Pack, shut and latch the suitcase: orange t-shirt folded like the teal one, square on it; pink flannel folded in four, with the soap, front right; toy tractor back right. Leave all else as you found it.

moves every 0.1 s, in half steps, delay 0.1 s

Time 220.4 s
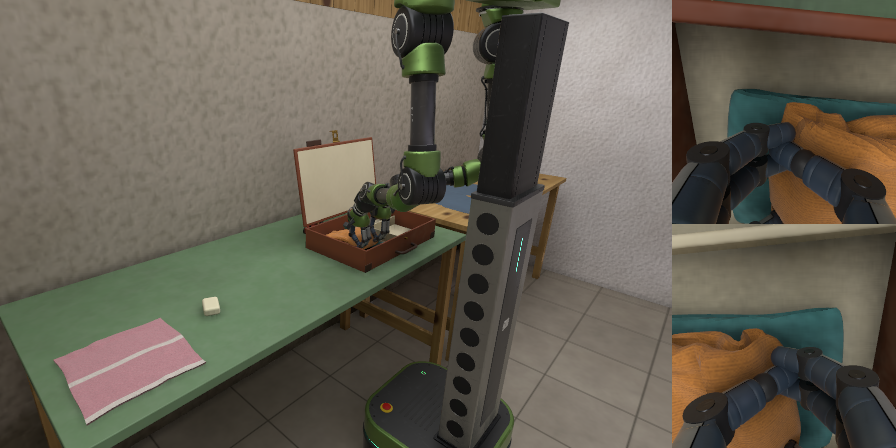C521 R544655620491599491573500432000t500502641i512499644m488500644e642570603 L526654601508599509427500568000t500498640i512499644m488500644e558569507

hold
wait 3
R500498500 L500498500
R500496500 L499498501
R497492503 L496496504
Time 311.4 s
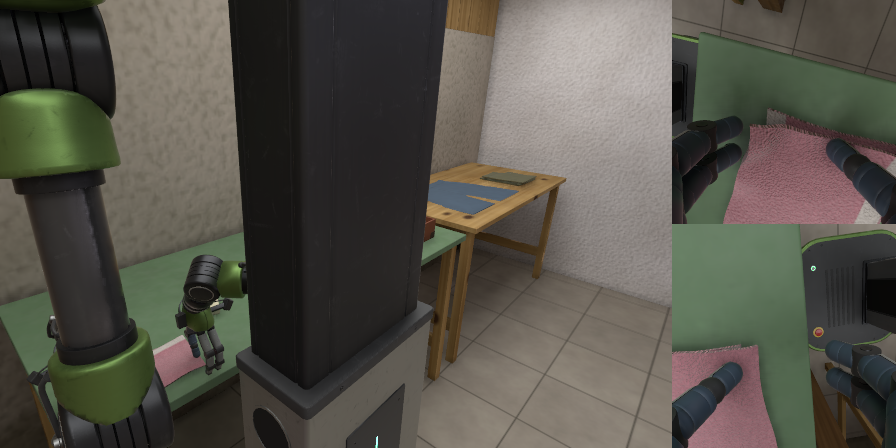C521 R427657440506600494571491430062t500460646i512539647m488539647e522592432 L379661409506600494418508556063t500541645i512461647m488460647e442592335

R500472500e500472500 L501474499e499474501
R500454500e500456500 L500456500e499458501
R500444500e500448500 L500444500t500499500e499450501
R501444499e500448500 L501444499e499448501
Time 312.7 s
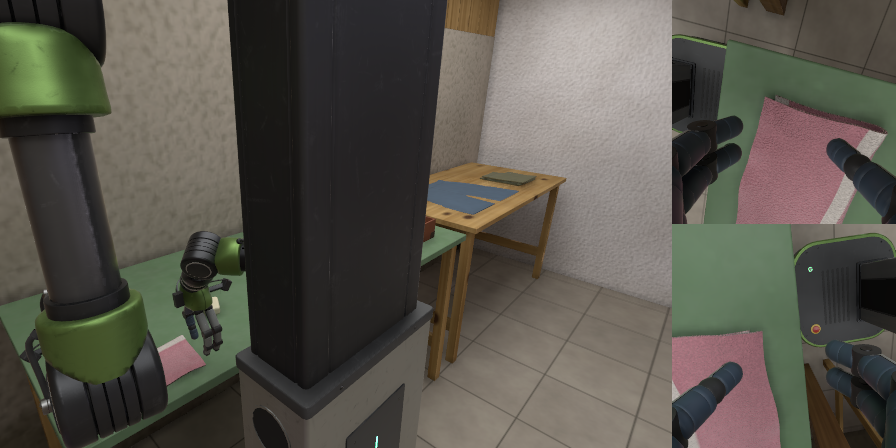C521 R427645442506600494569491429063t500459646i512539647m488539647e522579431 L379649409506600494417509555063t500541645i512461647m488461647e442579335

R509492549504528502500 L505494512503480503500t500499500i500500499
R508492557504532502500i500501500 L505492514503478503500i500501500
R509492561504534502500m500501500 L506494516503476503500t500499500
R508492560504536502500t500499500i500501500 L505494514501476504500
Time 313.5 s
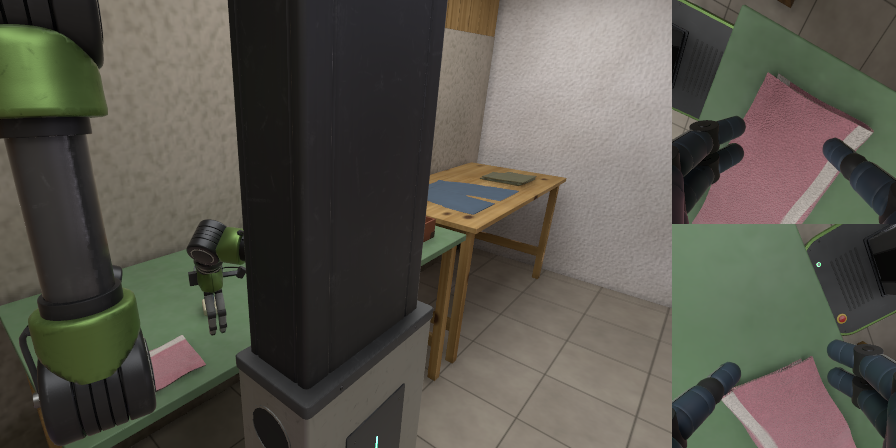C521 R430643461502600495537495407065t500458646i512541647m488541647e518580428 L380647414503600497405504532058t500538645i512463647m488462647e438580337

R501496552506536500500 L506496516503476503500t500500501i500499500
R500496551506536500500i500501500m500501500 L508496515501476504500t500501500i500499500
R497496548504536502500 L508498515501476504500
R496496547504536502500t500499500i500501500m500501500 L509498516503476503500t500499499
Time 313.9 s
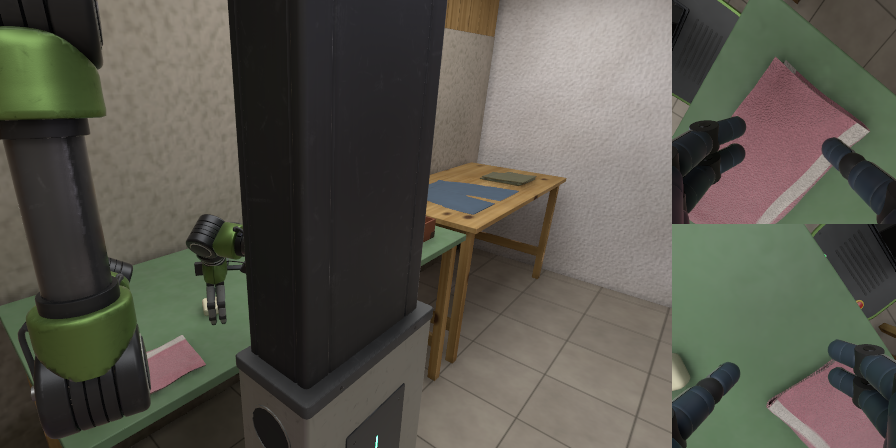C521 R430642470501600497516497401066t500458646i512541647m488541647e513581429 L381647417502600499402502518057t500538646i512463646m488463647e436580339

R493496544504536502500 L509498516503476503500t500499500i500501500m500501499
R491498541503536500500 L509498516501476501500
R488498538503536500500 L509498516500474503500t500496500i500503500m500503499
R487500536501536499500 L509498516500472500500t500499500i500500501m500501500
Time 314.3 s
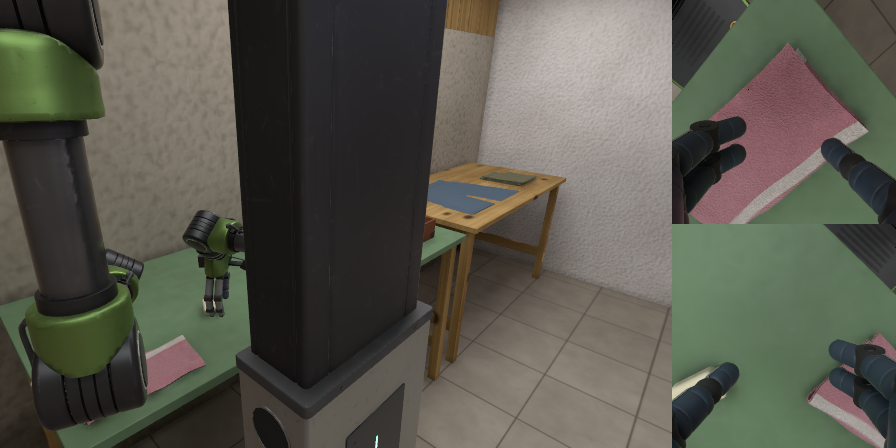C521 R428642478500600499494499400068t500457646i512542647m488542647e507581431 L382647420501600500400501503055t500537645i512464646m488464646e434581342

R487500536501536499500 L509500516500472500500i500501500
R487500536501536499500i500501500m500501500 L509500516500472500500
R485500535501536501500 L509500516500474500500i500501500
R485502535501536501500 L510502515500474500500t500499500
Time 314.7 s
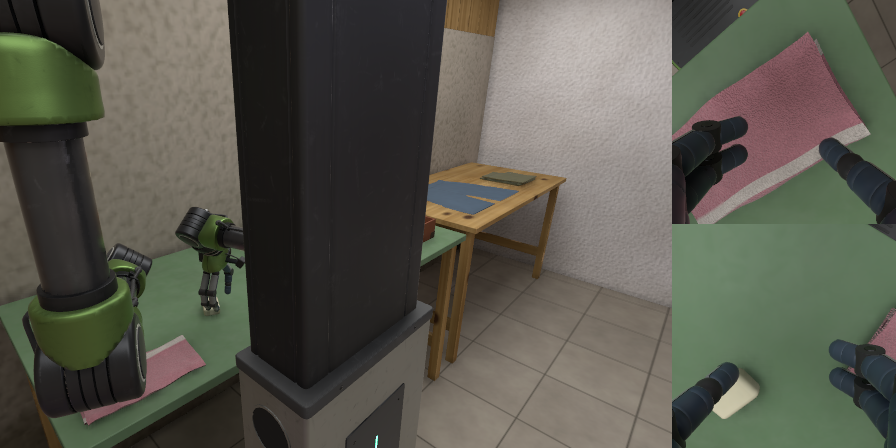C521 R425642485500600500473500404068t500457646i512542647m488542647e499581434 L384647423500600500401500486053t500535645i512465646m488465646e432581346

R484502533500536500500 L510502518500472500500t500500501m500501500
R484502533501534499500 L512504516500472500500t500499500m500500501
R484504533501534499500 L510504518500472500500i500501500m500501500
R482504534500536500500t500499500i500501500 L510504515500472500500
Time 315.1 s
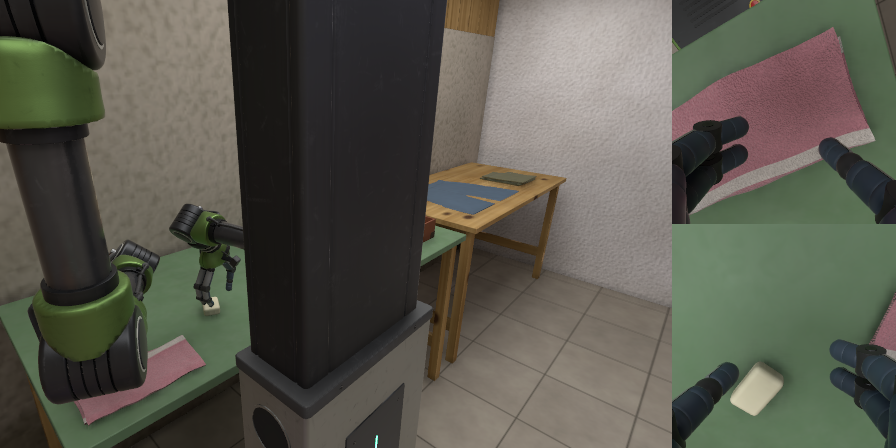C521 R422643491500600500453500412068t500457646i512542647m488542647e491580438 L385647426500600500405500470053t500535646i512465647m488465647e430581351

R481506533500536500500 L510504518500472500500
R483506532500536500500 L512506516499472499500
R481506530500536500500 L512506516499474499500i500501500m500501500
R481506530500536500500 L512506516500474500500
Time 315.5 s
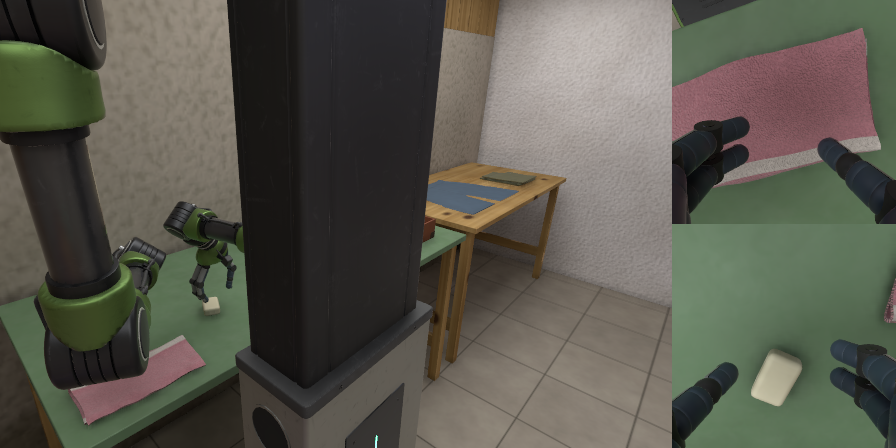C521 R419644497500600500435500424069t500456646i512543647m488542647e482578443 L387649429500600500411500454051t500534645i512466647m488466646e429581357

R480508529500536500500 L513508518500472500500t500496500i500503500m500503500
R480508529500536500500t500499500m500501500 L512508519500472500500t500500501i500501500m500500501
R479508527500536500500 L513508518500472500500t500496500i500503500m500503500
R479508527500534500500 L512508516500474500500t500501500i500501500m500501500
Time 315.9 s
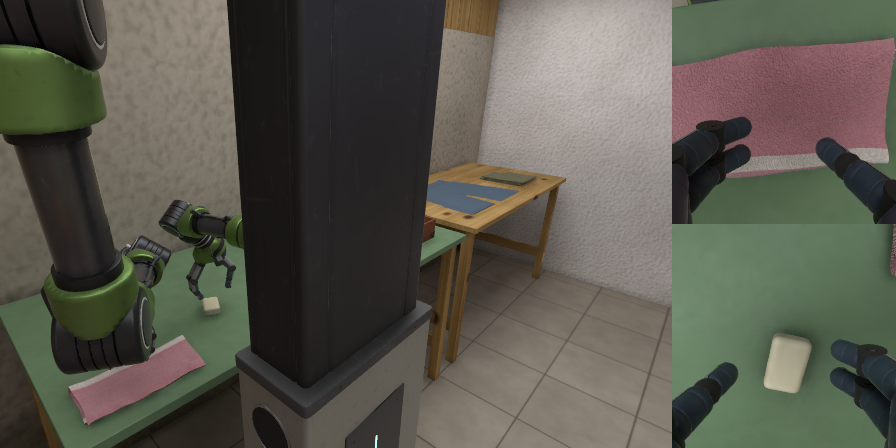C521 R415646502500600500420500440070t500456646i512543647m488543647e474574449 L389650433500600500420500440048t500533646i512468647m488467647e427580362

R480508523500532500500 L513508515500476500500i500500499m500501500
R482508519500528500500 L512506513500478500500t500501500i500499500
R485506513500522500500 L508504509500482500500
R491504508500516500500 L505502506500488500500
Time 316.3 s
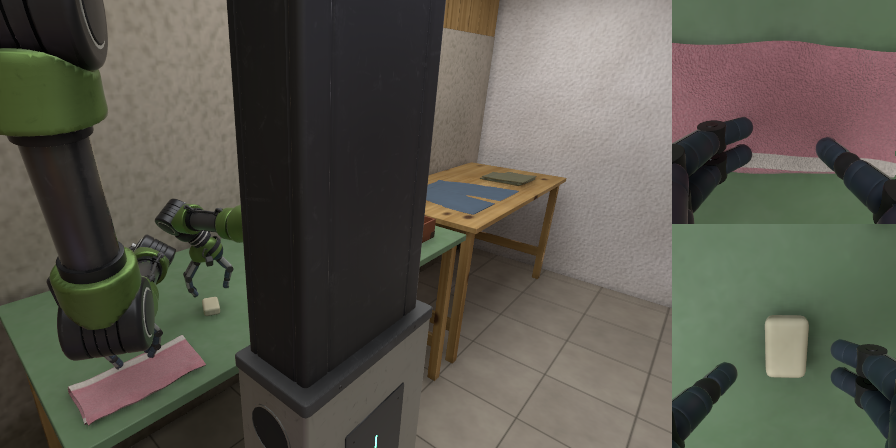C521 R412647506500600499410500456070t500455646i512543647m488543647e467570455 L391652436500600500429500429048t500533646i512468646m488468647e426579367

hold
L503500500i500501500
R501498499
hold
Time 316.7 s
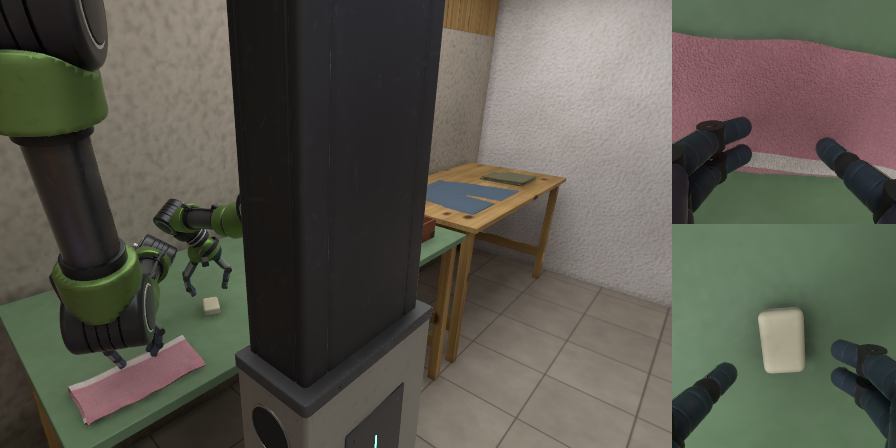C521 R411648507500600499408500461070t500455646i512543647m488543647e465569456 L391652436500600500432500427048t500533646i512468647m488468647e426579368

hold
R501504499 L501502499
R501510499t500501500i500499500m500499500 L500506497
R501520499i500499500m500499500 L500512497
R500530497503502500500t500500499i500499500 L500520497
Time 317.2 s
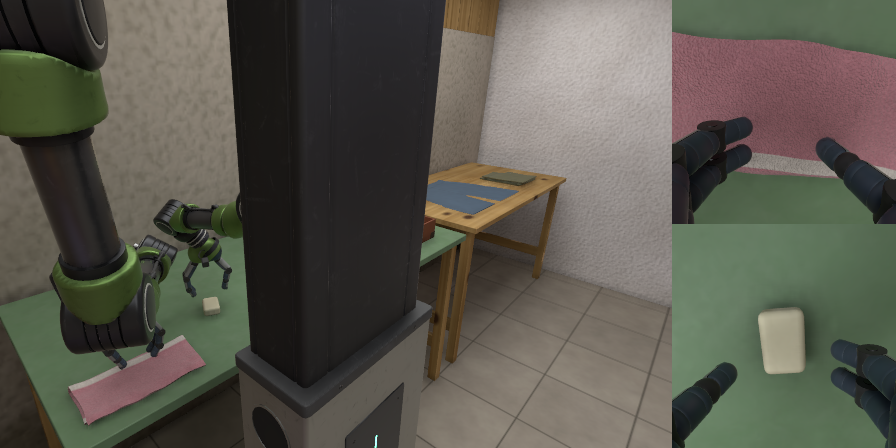C521 R411649507500600499408500461070t500456646i512543647m488543647e465568456 L391653436500600500432500427048t500533646i512468647m488468647e426579368

R500542497t500504500i500497500m500497500 L501526499501502499500
R500548497501504501500t500502500i500499500m500499500 L501530499
R501548499t500504500i500497500m500497500 L503528497500504500500
R501542499t500499500i500501500m500501500 L501526499
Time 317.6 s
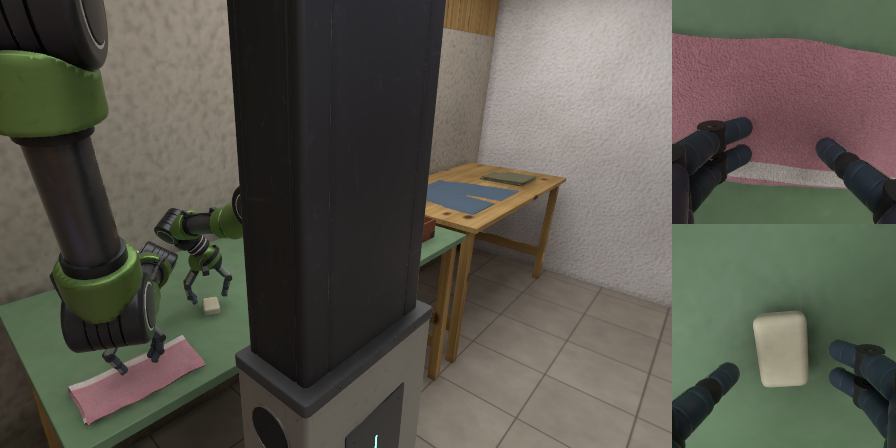C521 R411657507500600500407500462066t500458646i512541647m488541647e461566458 L391657436501600500431501427048t500533646i512468647m488468647e426579369

R503532497t500499500i500501500m500501500 L501518499
R503520497i500501500m500501500 L501512499
hold
R501502499501502499500
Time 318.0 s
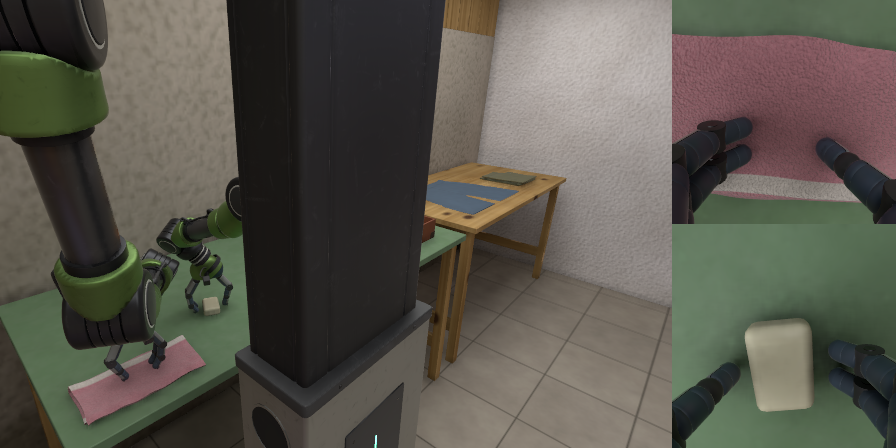C521 R411662507500600500407500463066t500458645i512541647m488541647e459564460 L391661436500600500431500428048t500533646i512468647m488468647e426579369

hold
hold
L500500497
hold
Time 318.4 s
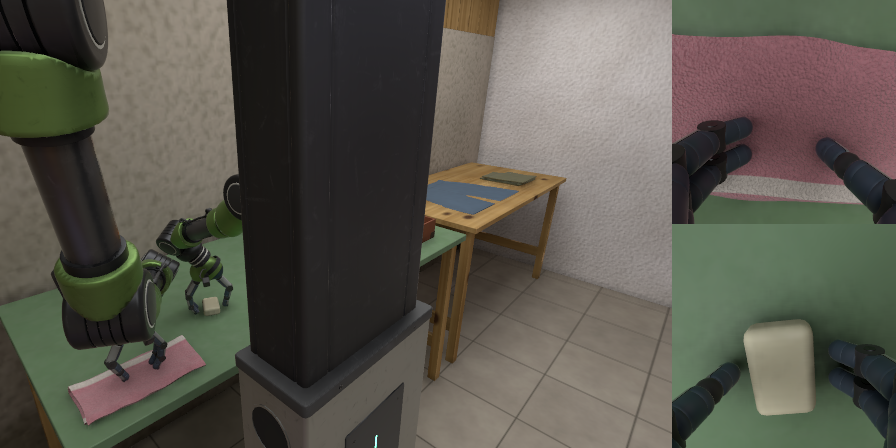C521 R411663507500600501407501464066t500458645i512541647m488541647e458563461 L391661436500600500431500428048t500533646i512468647m488468647e426579369

hold
hold
hold
L503500497
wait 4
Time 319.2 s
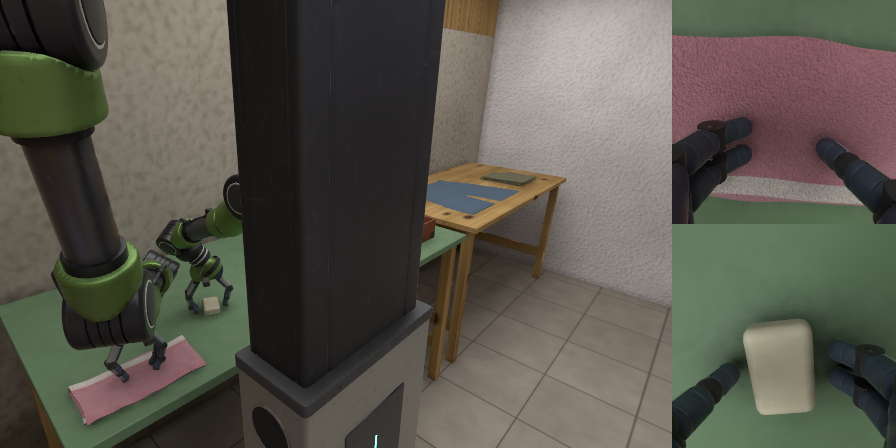C521 R411663507500600501407500464066t500458645i512541647m488541647e458563461 L392661436500600500431500428048t500533646i512468647m488468647e426579369

L500500497
L500502497
L500504497
L501504499
hold
L501502499
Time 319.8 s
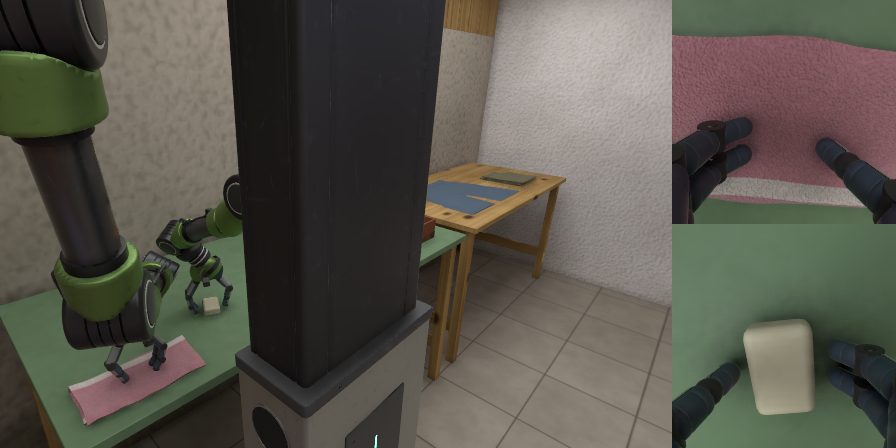C521 R411663507500600501407500464066t500458645i512541647m488541647e458563461 L392662436500600500431500428047t500533646i512468647m488468647e426579369

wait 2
L501504499t500493499i500505499m500505499
Lt500487497i500510498m500510498
Lt500483495i500514497m500514497
Lt500488497i500510498
Lt500495500i500505500m500506500
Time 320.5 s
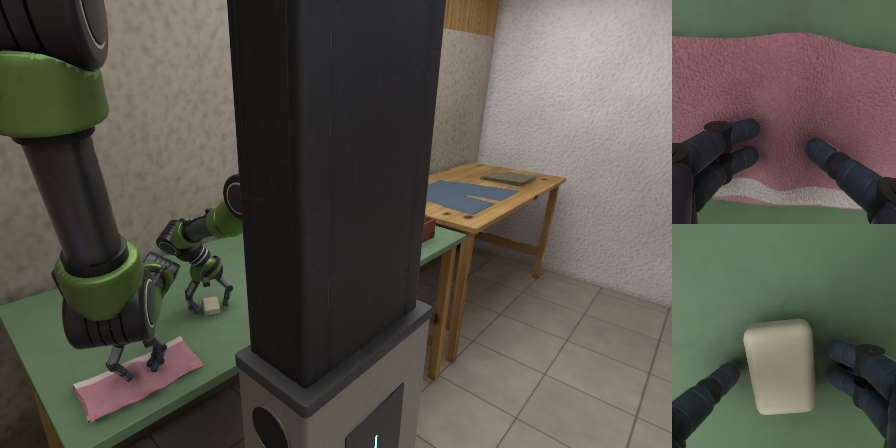C521 R411663507500600501407500464066t500458645i512541647m488541647e458563461 L392662436500600500431500428024t500520642i512478644m488478645e426579370

Lt500500502m500502501
L500502497t500502502m500500501
Li500500501m500500501
L500504497t500502501
Lt500503501i500499501m500499501
hold
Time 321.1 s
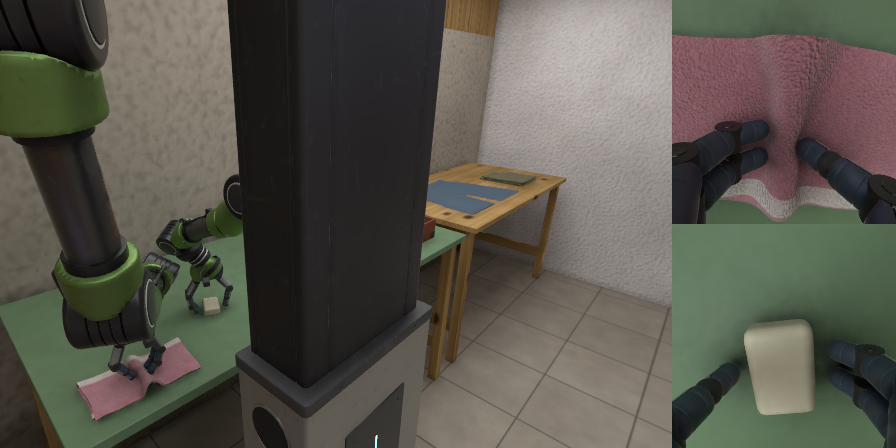C521 R411663507500600501407500464066t500458645i512541647m488541647e458563461 L392662436500600500431500428022t500519644i512481645m488481645e426579370

Li500499501
Lt500504501i500497501m500497501
Lt500507501i500495501m500494501
Lt500508501i500493501m500492501
Lt500508501i500493501m500492501
Lt500506501i500493501m500493501
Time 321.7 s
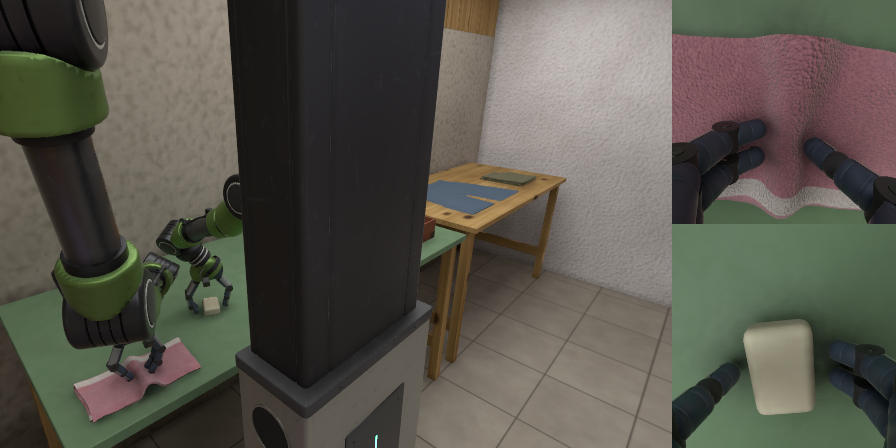C521 R411663507500600501407500464066t500458645i512541647m488541647e458563461 L391662436500600500431500428031t500525645i512477646m488477646e425579370

Lt500503501i500496501m500496501
Lt500499500i500501500m500500501
Lt500492498i500506499m500506499
L501502499t500486496i500510498m500510498
Lt500482494i500514496m500514496
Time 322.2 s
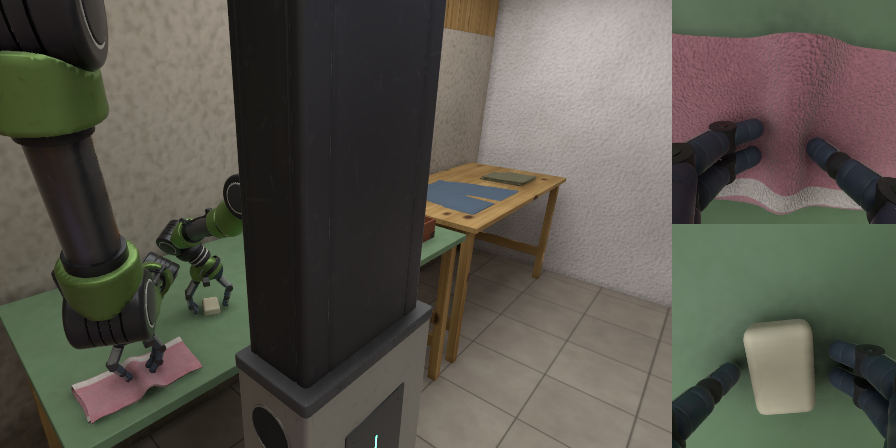C521 R411663507500600501407500464066t500458645i512541647m488541647e458563461 L392662436500600500431500428024t500521643i512479645m488479645e425579370

Lt500481493i500516495m500516495
L500504497t500490497i500510498m500510498
R502498496 Lt500498501i500504500m500504500
Lt500501502i500501501m500501501
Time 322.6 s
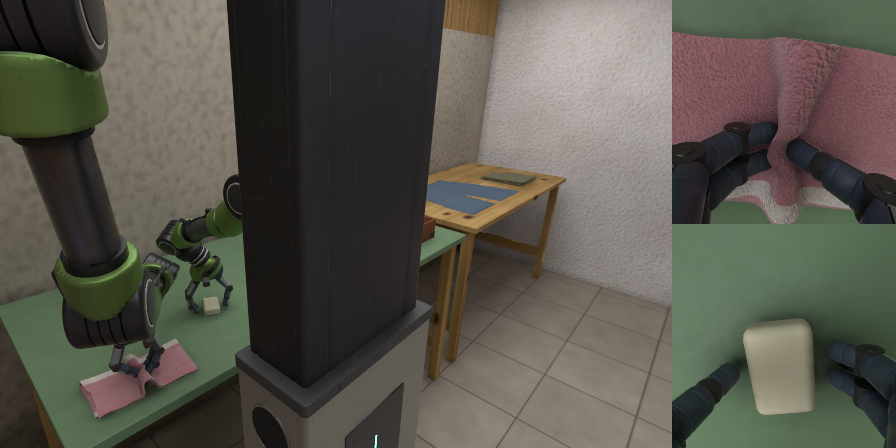C521 R411663507500600501407500464066t500458645i512541647m488541647e458563461 L391663436500600500431500428007t500511641i512487644m488487644e425579370

Lt500502502i500500501m500500501
Lt500502502
L501504499t500503502i500499501m500499501
Lt500506503i500496502m500496502
Lt500506503i500495502m500495502
Lt500503502i500497502m500498502
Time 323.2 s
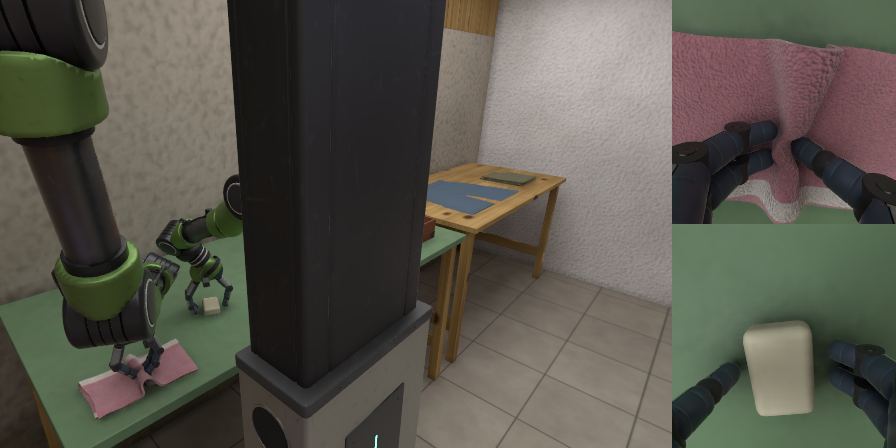C521 R411663507500600501407500464066t500458645i512541647m488541647e458563460 L391662436500600500431500428014t500516644i512486645m488485645e425579370

Lt500497499i500502500m500502500
L500504497t500489496i500508498m500508498
Lt500485494i500511496m500511496
Lt500485493i500512495m500512495
R501498499 Lt500482491i500515494m500515494
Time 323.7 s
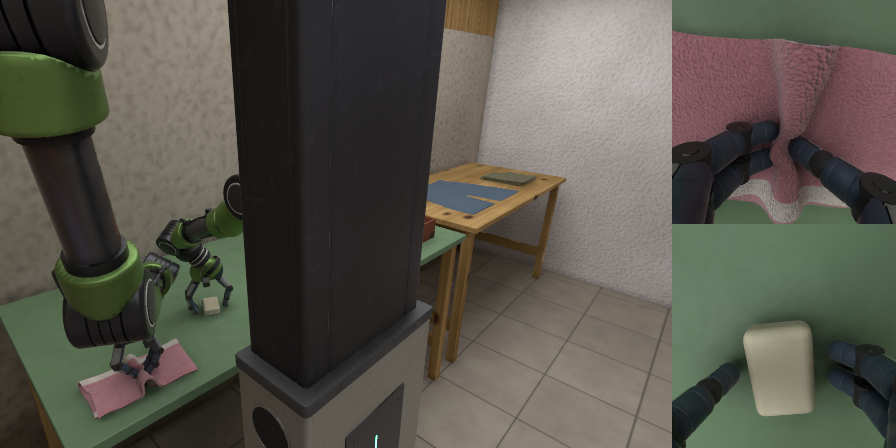C521 R411663507500600501407500464066t500458645i512541647m488541647e458563460 L391662436500600500431500428005t500511643i512489645m488488645e425579370

Lt500480489i500518492m500518492
Lt500477487i500520491m500520491
Lm500520491
Li500520491
L502504496
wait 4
L502506496
hold
hold
Rt500504500i500496500m500496500
Rt500505500i500495500m500495500
Rt500505500i500495500m500495500
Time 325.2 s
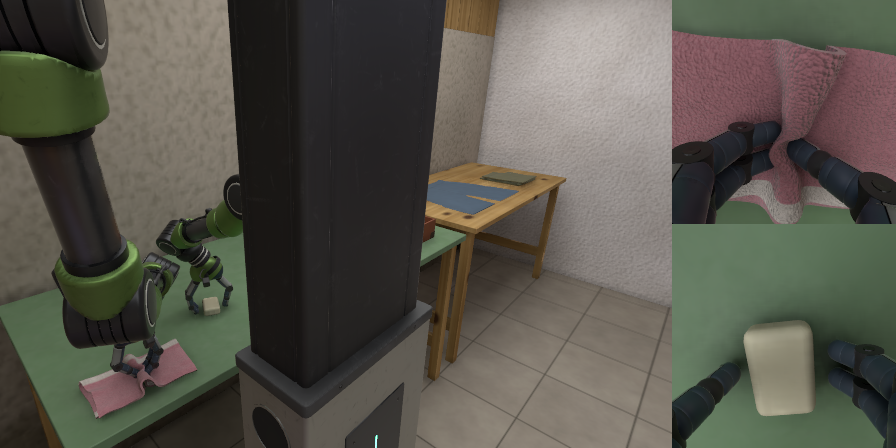C521 R411663507500600501407500464061t500460646i512539647m488539647e458563460 L391663436500600500431500428004t500510642i512490644m488489645e425579370

Ri500498500m500498500
Rt500507499i500495499m500495499
Rt500505500i500495500m500495500
Ri500495500m500495500
Rt500503500
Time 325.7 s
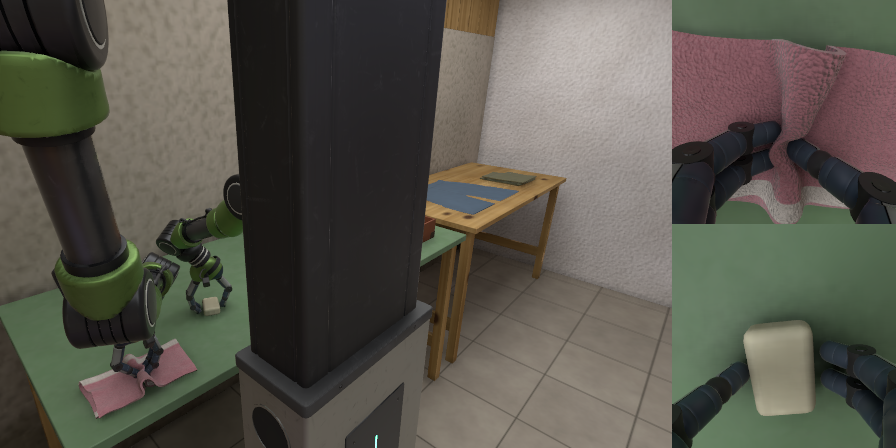C521 R411663507500600501407500464049t500467645i512533646m488533646e458563460 L391663436500600500431500428004t500510642i512490644m488489645e425579370

Rt500508498i500494499m500495499
Rt500512497i500491498m500492498
Rt500513497i500490498m500490498
hold
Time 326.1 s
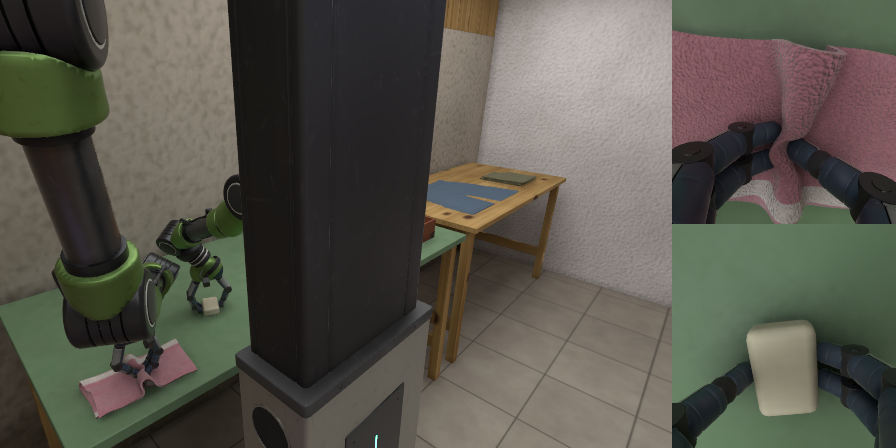C521 R411663507500600501407500464041t500472644i512530646m488530646e458563460 L391663436500600500431500428004t500510642i512490644m488489645e425579370

Ri500490498m500490498 L502504496
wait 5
R501496499 L502502496
R501492499 L502496496
R501486499 L502488496
R501478499 L500478497t500476486
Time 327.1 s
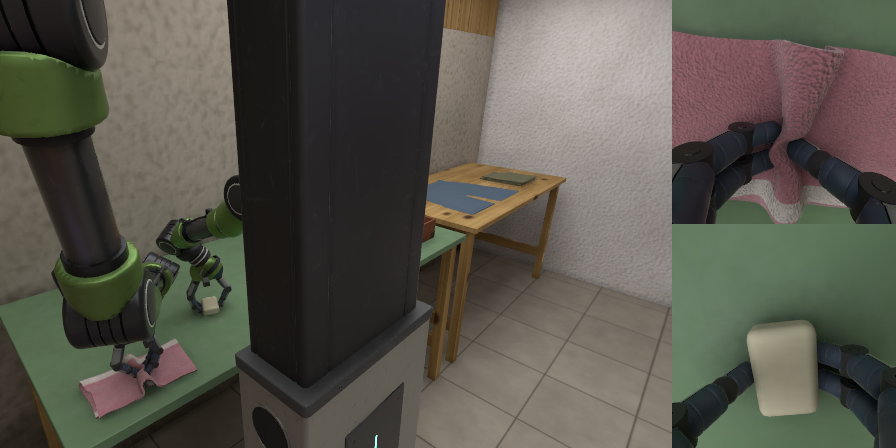C521 R411662507500600501407500464041t500472644i512530646m488530646e458564460 L392662436500600500431500428004t500510642i512490644m488489645e426579369

R501472499 L500466497
R503468497 L501460499m500520490
R503466497500498500500 L501456499500502500500
R503464497500496500500 L501456499500504500500
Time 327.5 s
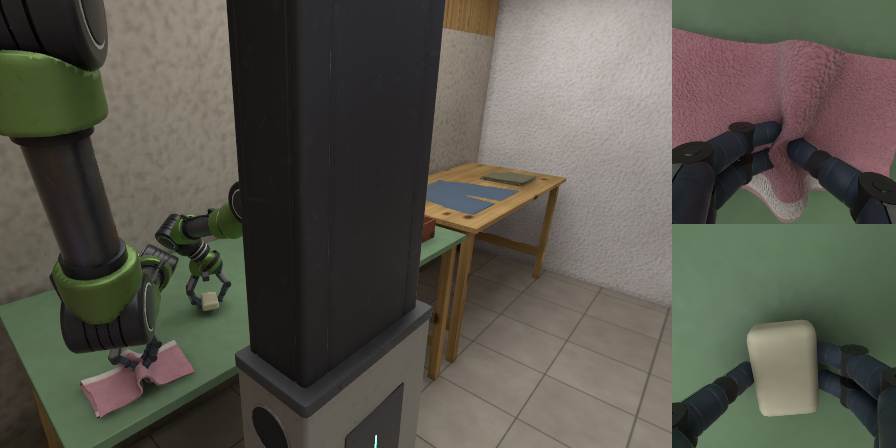C521 R411657507500600501407500464041t500472644i512530646m488530646e462566458 L392656436500600500430500428004t500510642i512490644m488489645e426579367

R504464496499492501500 L500456500500506500500
R504462496499488501500 L500456497500508500500
R509460495500486500500 L500456500500510500500
R510460496500484500500 L501456499500510500500
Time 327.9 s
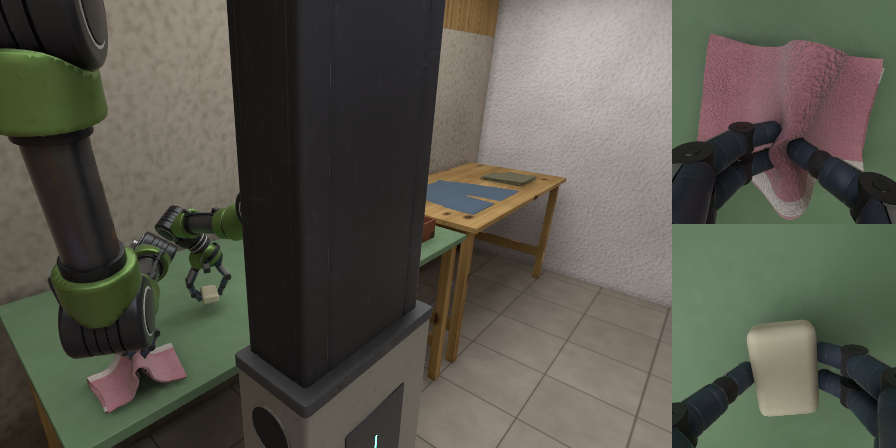C521 R411651507500600500409500458041t500472644i512530646m488530646e466569455 L391648436500600500427500431004t500510642i512490645m488489645e427580365

R512460495500484500500 L501456499500512500500
R512462495500482500500 L500458497500514500500
R512464495500478500500 L500462497500516500500
R512464495500474500500 L500464497500520500500
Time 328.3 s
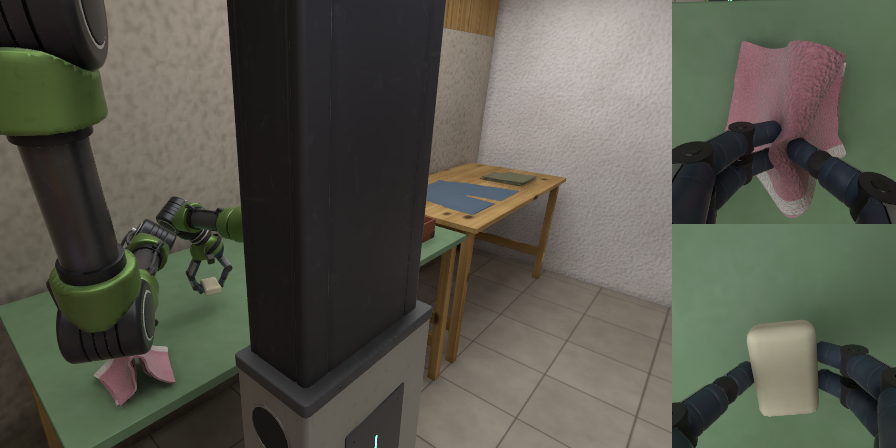C521 R413644506500600500415500448041t500472644i512530646m488530646e471572452 L391641436501600500422501437004t500510642i512490645m488489645e427580363

R512466495500472500500 L500466497500522500500
R512466495500472500500 L500466497499522501500
R512466495500472500500 L499466496499522501500
R514466495500472500500 L499468496501522501500
